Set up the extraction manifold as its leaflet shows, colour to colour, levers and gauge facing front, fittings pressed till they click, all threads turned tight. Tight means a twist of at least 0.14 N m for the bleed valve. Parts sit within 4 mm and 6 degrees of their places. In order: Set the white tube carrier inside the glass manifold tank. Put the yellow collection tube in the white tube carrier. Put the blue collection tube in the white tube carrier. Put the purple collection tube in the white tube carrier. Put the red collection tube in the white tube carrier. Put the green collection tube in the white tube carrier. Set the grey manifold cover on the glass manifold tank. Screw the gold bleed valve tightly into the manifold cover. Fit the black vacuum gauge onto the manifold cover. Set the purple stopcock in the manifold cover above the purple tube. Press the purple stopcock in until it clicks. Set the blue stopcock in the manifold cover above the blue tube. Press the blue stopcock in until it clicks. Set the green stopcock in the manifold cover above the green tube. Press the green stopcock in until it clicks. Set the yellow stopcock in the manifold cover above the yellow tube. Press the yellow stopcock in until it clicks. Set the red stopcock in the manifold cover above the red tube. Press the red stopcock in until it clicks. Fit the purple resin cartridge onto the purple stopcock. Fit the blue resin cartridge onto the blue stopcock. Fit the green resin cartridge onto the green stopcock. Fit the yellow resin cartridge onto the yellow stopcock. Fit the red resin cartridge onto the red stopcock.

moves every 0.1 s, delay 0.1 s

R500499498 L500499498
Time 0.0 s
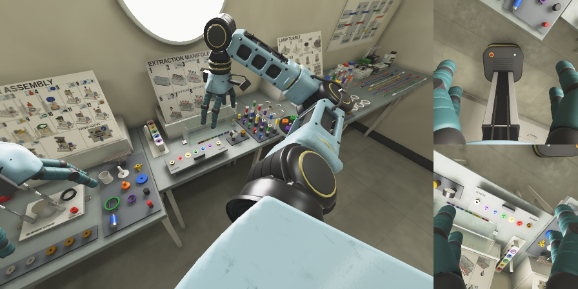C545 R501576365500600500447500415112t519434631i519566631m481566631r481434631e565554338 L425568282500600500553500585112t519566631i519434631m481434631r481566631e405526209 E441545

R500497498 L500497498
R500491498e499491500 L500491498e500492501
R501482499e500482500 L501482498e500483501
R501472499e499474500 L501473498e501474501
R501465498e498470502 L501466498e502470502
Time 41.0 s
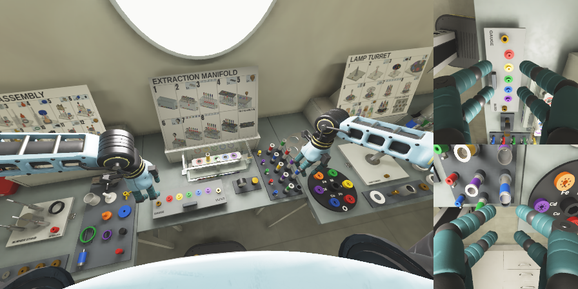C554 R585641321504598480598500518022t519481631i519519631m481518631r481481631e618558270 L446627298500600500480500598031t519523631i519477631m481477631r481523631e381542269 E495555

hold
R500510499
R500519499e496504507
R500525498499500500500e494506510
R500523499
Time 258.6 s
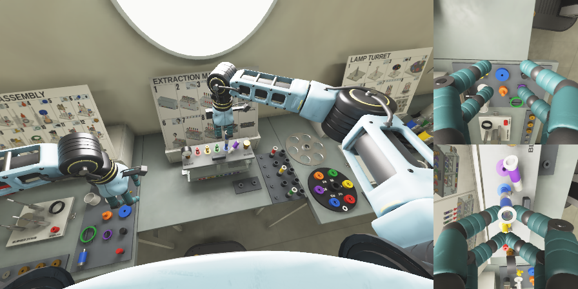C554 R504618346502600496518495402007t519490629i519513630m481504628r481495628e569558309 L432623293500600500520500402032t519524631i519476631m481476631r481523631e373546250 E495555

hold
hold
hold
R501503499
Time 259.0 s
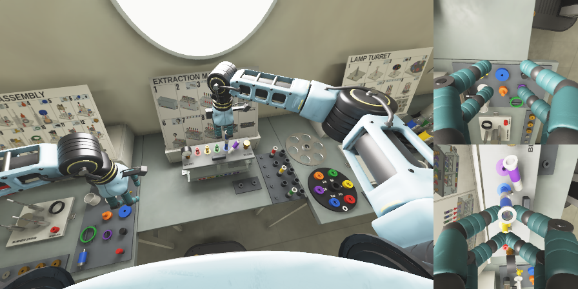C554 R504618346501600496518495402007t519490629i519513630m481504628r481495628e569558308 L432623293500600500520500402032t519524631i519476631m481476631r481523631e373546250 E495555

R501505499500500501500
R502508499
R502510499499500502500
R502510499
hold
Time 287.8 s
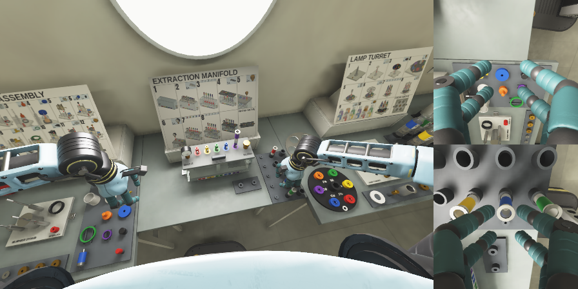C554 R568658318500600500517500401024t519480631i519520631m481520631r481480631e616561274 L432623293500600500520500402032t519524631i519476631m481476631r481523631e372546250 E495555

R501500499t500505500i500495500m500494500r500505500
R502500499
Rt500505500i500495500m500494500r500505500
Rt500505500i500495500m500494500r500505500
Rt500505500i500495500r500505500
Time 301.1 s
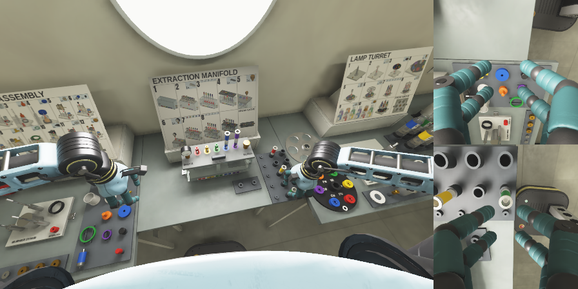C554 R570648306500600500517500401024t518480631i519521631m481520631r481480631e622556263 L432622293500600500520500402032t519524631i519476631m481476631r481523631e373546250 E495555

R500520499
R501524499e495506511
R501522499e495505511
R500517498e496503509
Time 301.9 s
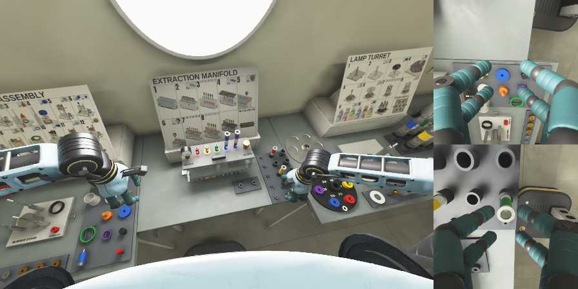C554 R570658306500600500517500401024t518480631i519521631m481520631r481480631e620559267 L432623293500600500520500402032t519524631i519476631m481476631r481523631e373546250 E495555

hold
Rt500504500i500496500m500495500r500504500
hold
Rt500504500i500496500m500495500r500504500
R500500498t500504500i500496500m500495500r500504500
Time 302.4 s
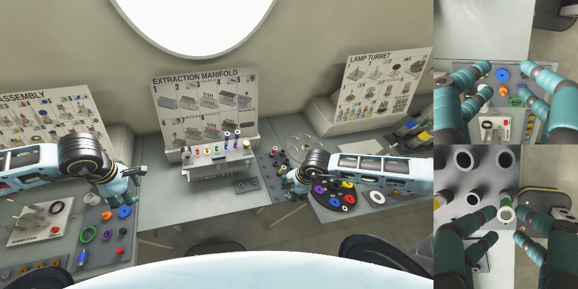C554 R570658306500600500517500401018t518483631i519518631m481516631r481483631e620559267 L432623293500600500520500402032t519524631i519476631m481476631r481523631e373546250 E495555

Rt500504500i500496500m500495500r500504500
Rt500504500i500496500m500495500r500504500
Rt500499500i500498500r500504500
Rt500505498i500492497m500492497r500507497
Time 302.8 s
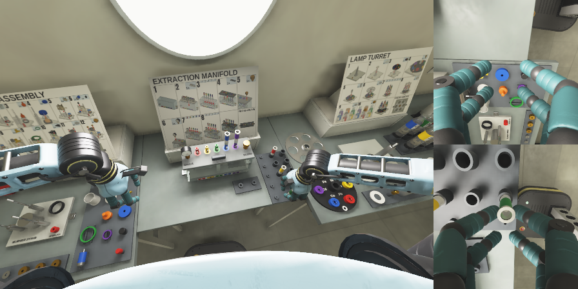C554 R570658305500600500517500401012t518486631i519515631m481512631r481487631e620559267 L432623293500600500520500402032t519524631i519476631m481476631r481523631e373546250 E495555

Rt500516492i500475487m500477487r500523488
Rt500526485i500463474m500465474r500534475
Rt500528483i500460470m500467472r500533473
Rr500533474
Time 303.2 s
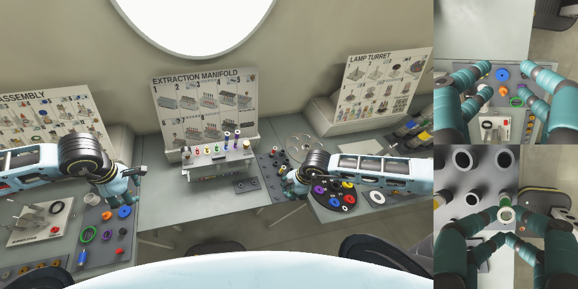C554 R570658305500600500517500401008t518489629i519512630m481504628r481494628e620559267 L432623293500600500520500402032t519524631i519476631m481476631r481523631e373546250 E495555

Rm500468473
Rm500468474
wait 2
R500490499
R499481500
R496471502
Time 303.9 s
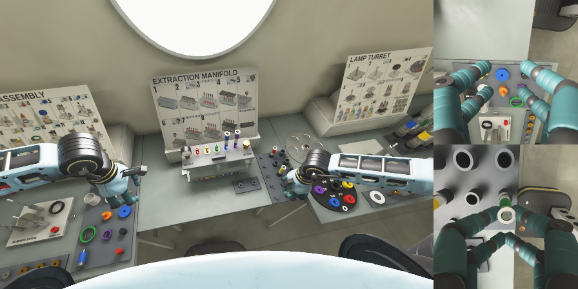C554 R570657305500600500517500401007t518489629i519512630m481504628r481495628e620558267 L432623293500600500520500402032t519524631i519476631m481476631r481523631e373546250 E495555

R489464505
R478457510
R467451515
R458449519
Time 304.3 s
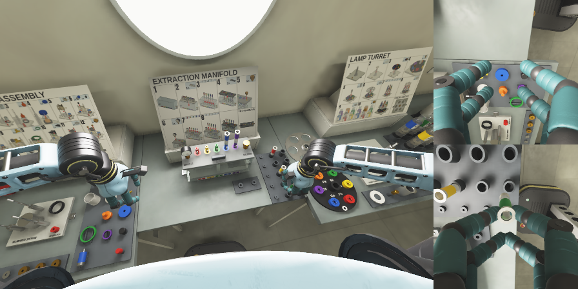C554 R566646308500600500517500401007t518489629i519512630m481504628r481495628e621556265 L432623294500600500520500402032t519524631i519476631m481476631r481523631e372546250 E495555

R453448522
R450450523e477492543
R448451524e473488546
R447452525500499500500t501526485i500460470e468487547
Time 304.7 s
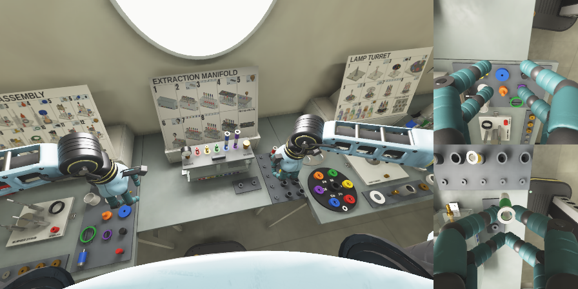C554 R552630315500600500517500401007t518489629i519512630m481504628r481495628e616555275 L432623293500600500520500402032t519524631i519476631m481476631r481523631e373546250 E495555

R446454526
R444455526
R443457526
R442460527
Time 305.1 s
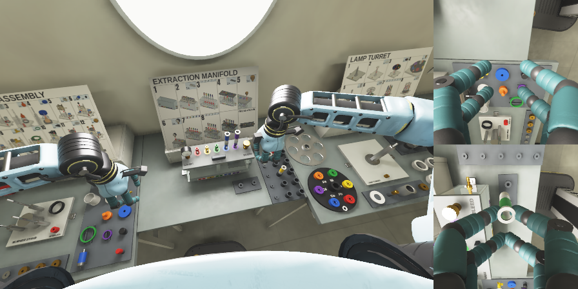C554 R536616323501600500517500402007t519489629i519512630m481504628r481495628e606551289 L432623293500600500520500402032t519524631i519476631m481476631r481523631e373546250 E495555

R441463527
R439467528
R438472529
R440481528501499501500
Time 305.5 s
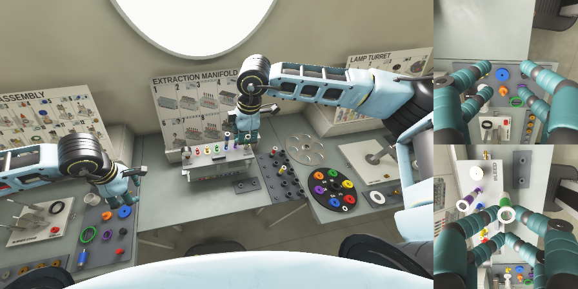C554 R517604332501600499517499402007t519489629i519512630m481504628r481495628e590547302 L432623293500600500520500402032t519524631i519476631m481476631r481523631e373546250 E495555

R444492526
R453505522
R463518517
R475530512
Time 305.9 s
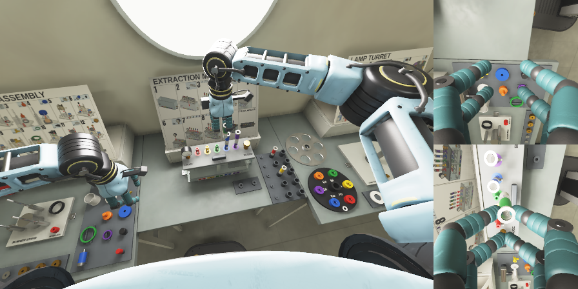C554 R500602341501600499518499402007t519489629i519512630m481504628r481495628e572546308 L432623293500600500520500402032t519524631i519476631m481476631r481523631e373546250 E495555

R484537508
R493534505
R498527502
R500516500
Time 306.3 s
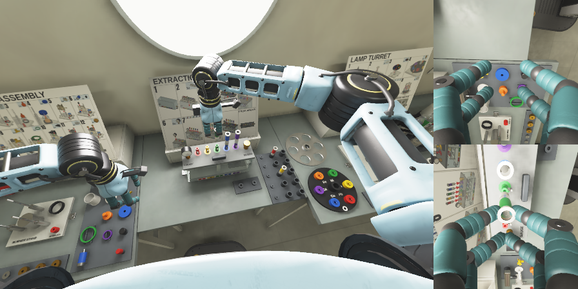C554 R494612344500600499518499402007t519489629i519512630m481504628r481495628e563550310 L432623293500600500520500402032t519524631i519476631m481476631r481523631e373546250 E495555

hold
hold
R502501499
hold
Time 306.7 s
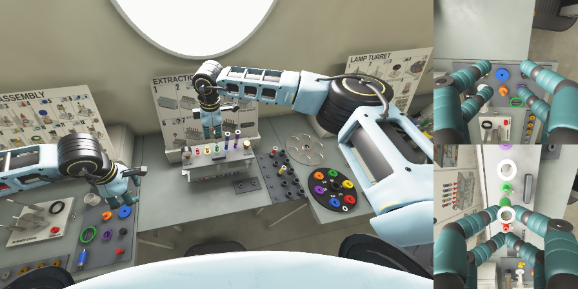C554 R494615344500600500518500402007t519489629i519512630m481504628r481495628e563552310 L432623293500600500520500402032t519524631i519476631m481476631r481523631e373546250 E495555

Ri501460469
hold
hold
R502499498
R503499498
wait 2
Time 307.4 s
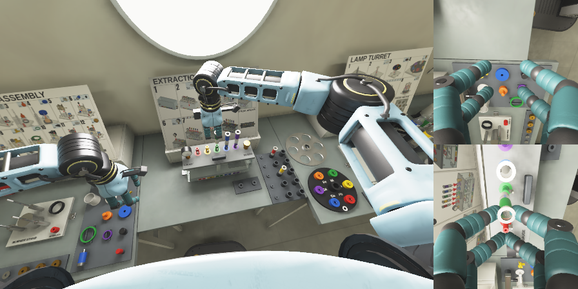C554 R495615344500600500518500402007t519489629i519512630m481504628r481495628e563552310 L432623293500600500520500402032t519524631i519476631m481476631r481523631e373546250 E495555

hold
hold
R500503499498500500500
R500505500496500501500t499525486i501460469
R500507500496500501500i501460469
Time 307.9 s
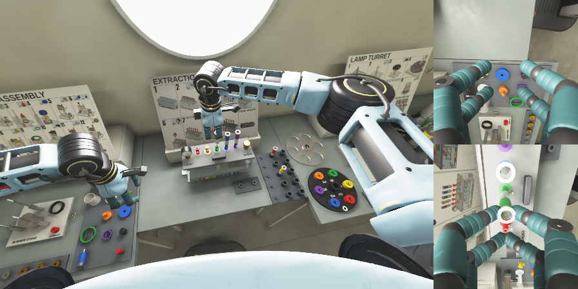C554 R495616344500600499518499402007t519489629i519512630m481504628r481495628e563552310 L432623293500600500520500402032t519524631i519476631m481476631r481523631e373546250 E495555

R501507500i501460469
R502505500499500500500i501460469
Ri501460469
Ri501460469
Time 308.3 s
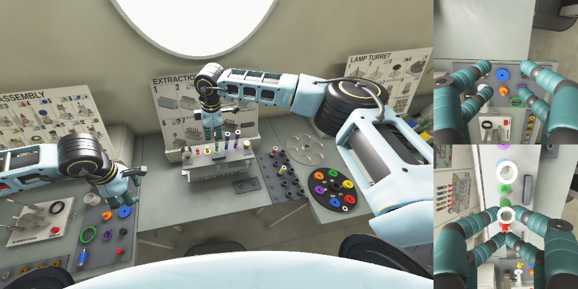C554 R495618344499600496518496402007t518489629i519512630m481504628r481495628e562554310 L432623293500600500520500402032t519524631i519476631m481476631r481523631e373546250 E495555

Ri501460469
Ri501460469
Ri501460469
R501500499i501460469
R501503499
R502506499
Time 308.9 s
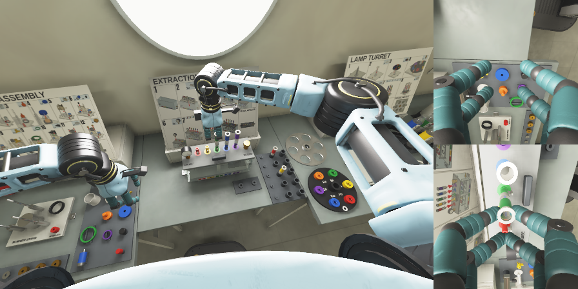C554 R495618344500600496518496402007t518489629i519512630m481504628r481495628e562554310 L432623293500600500520500402032t519524631i519476631m481476631r481523631e373546250 E495555

R503509499
R503511499
R503514499
R503515500
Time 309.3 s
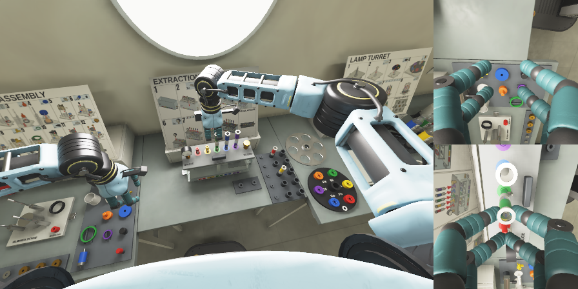C554 R495619344500600497518497402007t518489629i519512630m481504628r481495628e562555310 L432623293500600500520500402032t519524631i519476631m481476631r481523631e373546251 E495555

R503514500t501527484i500461471
R502511500
hold
hold
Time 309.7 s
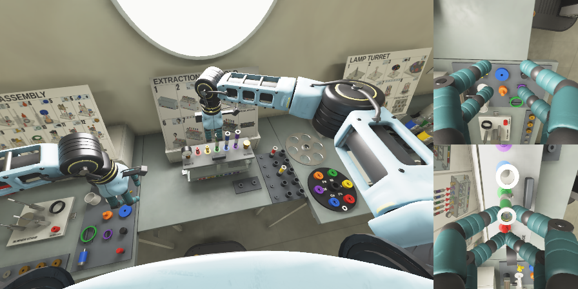C554 R495620345500600497518497402007t518489629i519512630m481504628r481495628e562555311 L432623294500600500520500402032t519524631i519476631m481476631r481523631e373546251 E495555

R502506499t500514494i500477489m500482489r500518490
R501503499t499500500i500499500m500499500r500499500
R500501499t500498500i500502500m500502500r500498500
R500499499t500496500i500503500m500504500r500496500
R500493498t501493501i500505500m500510501r500493501
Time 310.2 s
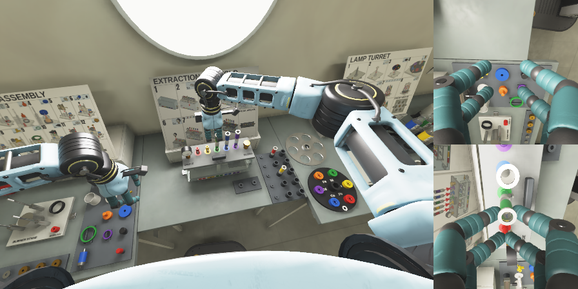C554 R495620345501600497518497402010t518488629i519514630m481505629r481493628e562555310 L432623294500600500520500402032t519524631i519476631m481476631r481523631e373546251 E495555

R501485498t501491502i500506501m500511502r500491502
R501475498t500495502i500504501m500510502r500491502
R503468498t500498501m500507501e503482501
R509468498r500496501
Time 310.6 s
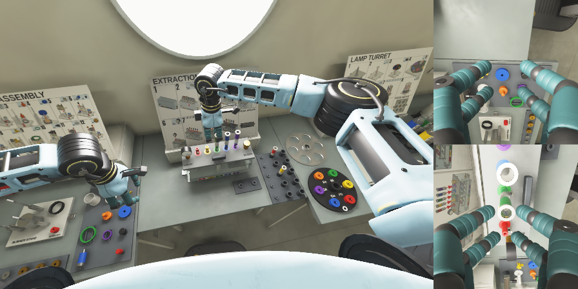C554 R495617344500600496518496402024t519480631i519520631m481516630r481484630e562554310 L432623293500600500520500402032t519524631i519476631m481476631r481523631e373546250 E495555

R517473496m500503501r500497501
R533481493
R548490490
R560500488501500500500
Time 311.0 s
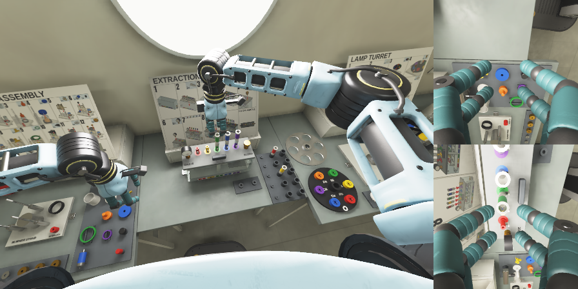C554 R499608343500600496518497402025t518480631i519521631m481520631r481480631e568548309 L433622293500600500520500402032t519524631i519476631m481476631r481523631e373546250 E495555

R566508486
R569516486501501500500
R569521485
R568525486
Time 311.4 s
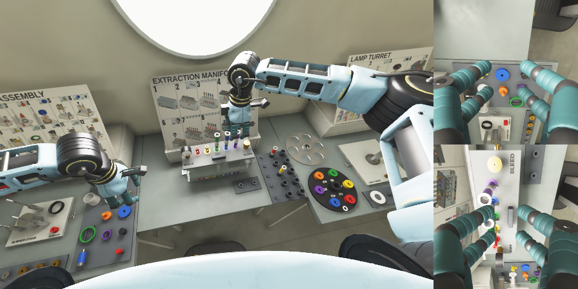C554 R515608340499600498518498402025t518480631i519521631m481521631r481480631e585548304 L432622293500600500520500402032t519524631i519476631m481476631r481523631e373546250 E495555

R566528486500500499500
R565531486
R563535486501500499500
R561538487
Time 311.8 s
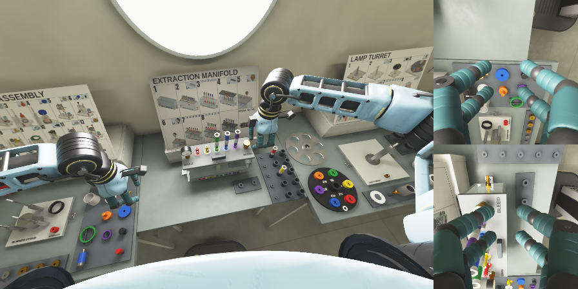C554 R538617336499600498518499402025t518480631i519521631m481521631r481480631e601551294 L432622293500600500520500402032t519524631i519476631m481476631r481523631e373546250 E495555

R558541487501501499500
R553545488e523506471
R547548489
R536548491
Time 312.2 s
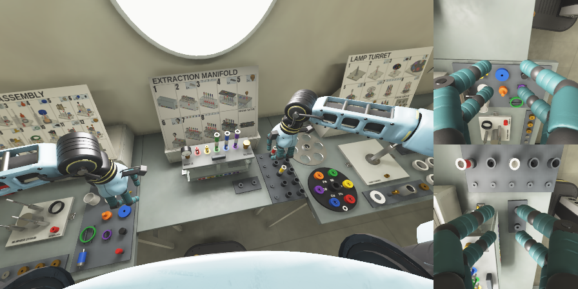C554 R554628333499600499517499401025t518480631i519521631m481521631r481480631e611554283 L432622293500600500520500402032t519524631i519476631m481476631r481523631e372546250 E495555

R525545494
R515536496
R507525498501500500500
R502514498
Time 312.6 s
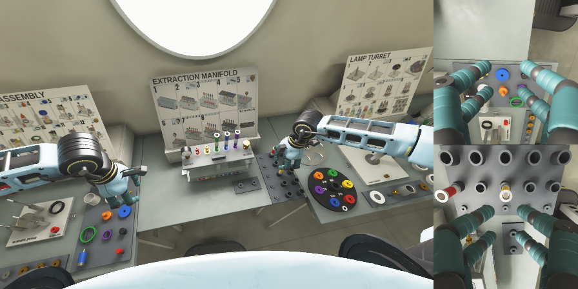C554 R566645330500600499517499401025t518480631i519521631m481521631r481480631e613558279 L432623293500600500520500402032t519524631i519476631m481476631r481523631e372546250 E495555

hold
R500502499
hold
hold
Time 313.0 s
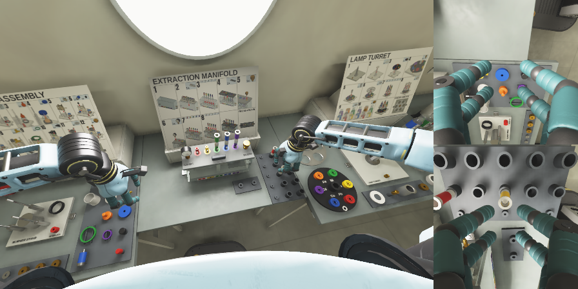C554 R566648330500600500517500401025t518480631i519521631m481521631r481480631e613559279 L432623293500600500520500402032t519524631i519476631m481476631r481523631e373546250 E495555

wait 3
R499499499
hold
hold
R499506499
R499512499
R499520499
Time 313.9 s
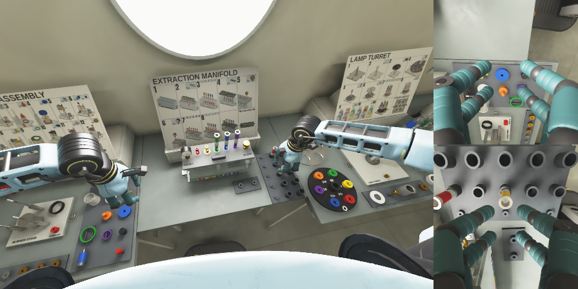C554 R566649330500600500517500401025t518480631i519521631m481521631r481480631e613559280 L432623293500600500520500402032t519524631i519476631m481476631r481523631e373546250 E495555

R499523499
R500522499
R500517499
R500510499
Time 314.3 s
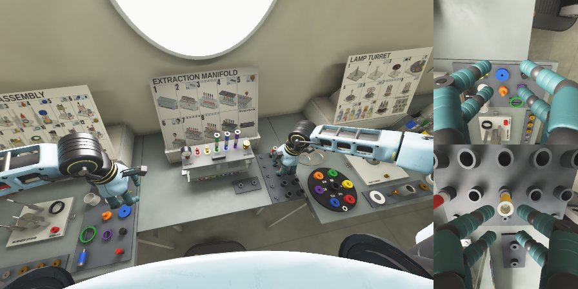C554 R566655330500600500517500401025t518480631i519521631m481521631r481480631e611562281 L432623293500600500520500402032t519524631i519476631m481476631r481523631e373546250 E495555

hold
hold
hold
hold
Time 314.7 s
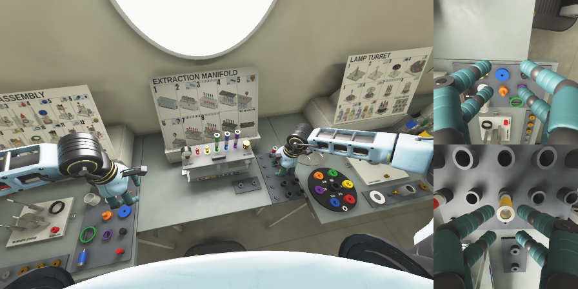C554 R566658330500600500517500401025t518480631i519521631m481521631r481480631e610563282 L432623293500600500520500402032t519524631i519476631m481476631r481523631e373546250 E495555

Rt500504500i500495500m500495500r500505500
hold
Rt500505500i500494500m500494500r500505500
R501500499t500505500i500494500m500494500r500505500
Rt500504500i500495500m500495500r500505500
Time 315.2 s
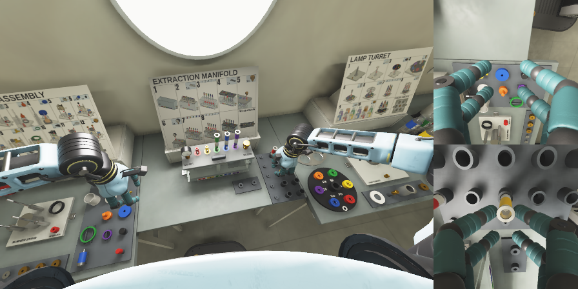C554 R566658330500600500517500401015t518484631i519516631m481515631r481484631e610563282 L432623293500600500520500402032t519524631i519476631m481476631r481523631e373546250 E495555

Rt500505500i500495500m500495500r500505500
Rt500505498i500490496m500491496r500509496
Rt500516491i500473485m500476486r500524486
Rt500525485i500462473m500466475r500534476
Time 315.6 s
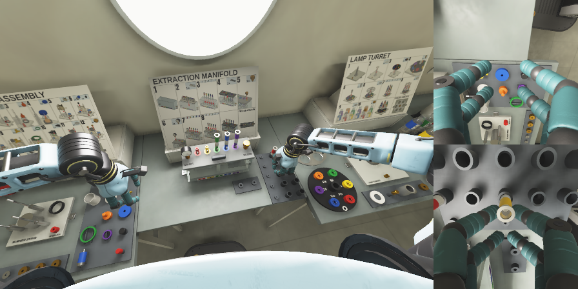C554 R566658330500600500517500401010t518487631i519513632m481507630r481492630e610563282 L432623293500600500520500402032t519524631i519476631m481476631r481523631e373546250 E495555

Rt500523487i500464475m500472480r500528480
Rt500525485i500461471m500469476r500531476
Rt500526484i500460469m500468474r500531475
hold
hold
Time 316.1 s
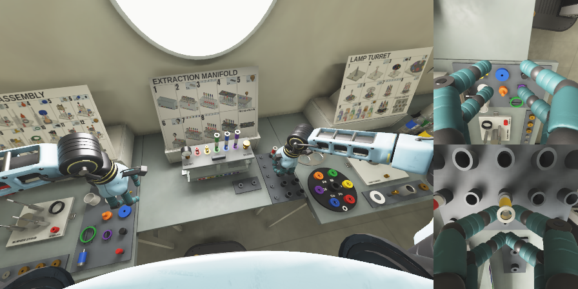C554 R566658330500600500517500401007t518488629i519512631m481505628r481495628e610563282 L432623293500600500520500402032t519524631i519476631m481476631r481523631e373546250 E495555

R500490499
R499479499i500459468r500532475
R495464500
R489453500
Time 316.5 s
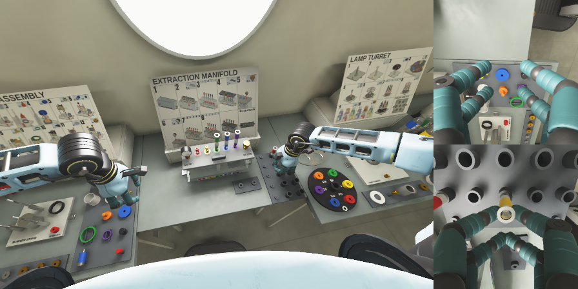C554 R566655330500600500517500401007t518489629i519512631m481505628r481495628e611562281 L432623293500600500520500402032t519524631i519476631m481476631r481523631e373546250 E495555

R478445502
R468441503e495482511
R457440505
R450442506
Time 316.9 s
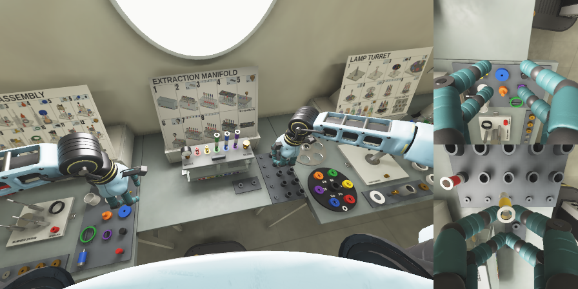C554 R559638331500600501517501401007t518489629i519512631m481505628r481495628e612557281 L432623293500600500520500402032t519524631i519476631m481476631r481523631e372546250 E495555

R446445506
R443448507
R440451507500499500500
R438453507
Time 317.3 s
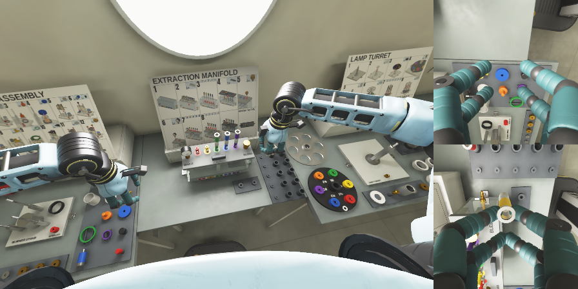C554 R543621334500600500517500401007t518489629i519512631m481505628r481495628e606552289 L432622293500600500520500402032t519524631i519476631m481476631r481523631e373546250 E495555

R436456507
R434458507
R433462507
R431465508
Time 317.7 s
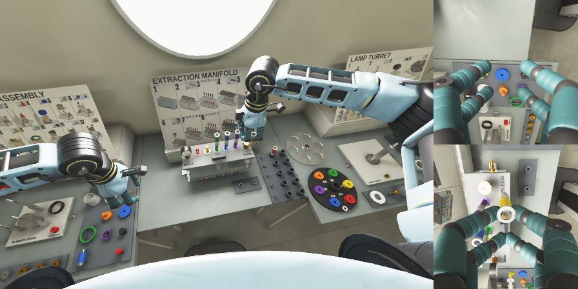C554 R523607337500600500517500402007t518489629i519512631m481505628r481495628e593548300 L432622293500600500520500402032t519524631i519476631m481476631r481523631e373546250 E495555

R429471508t500525485i500459467
R429477508500499500500e431487518
R433488507
R441499506
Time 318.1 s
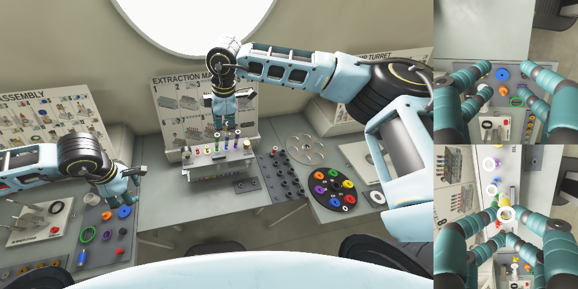C554 R501598340501600499518499402007t518489629i519512631m481505628r481495628e573545308 L432623293500600500520500402032t519524631i519476631m481476631r481523631e373546250 E495555

R454514505
R467526504
R481537502
R491543501
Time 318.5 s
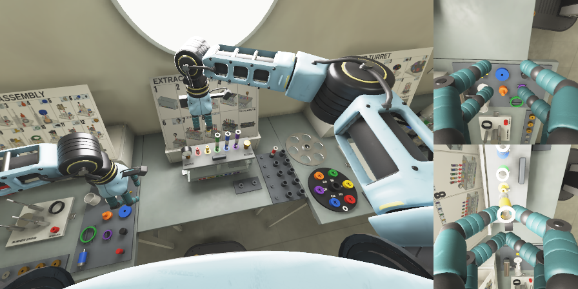C554 R486602341501600499518499402007t518489629i519512631m481505628r481495628e557545310 L433623293500600500520500402032t519524631i519476631m481476631r481523631e373546250 E495555

R498538500
R501529499501500501500
hold
R501508498
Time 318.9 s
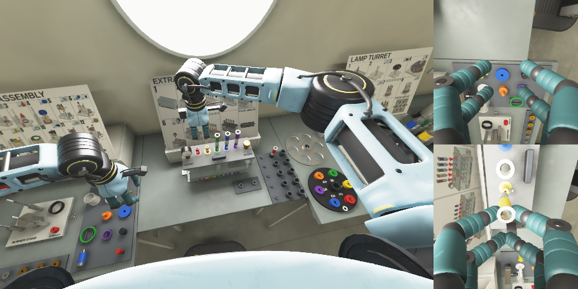C554 R484614342501600500518500402007t518489629i519512631m481505628r481495628e554550310 L432623293500600500520500402032t519524631i519476631m481476631r481523631e373546250 E495555

hold
hold
hold
hold
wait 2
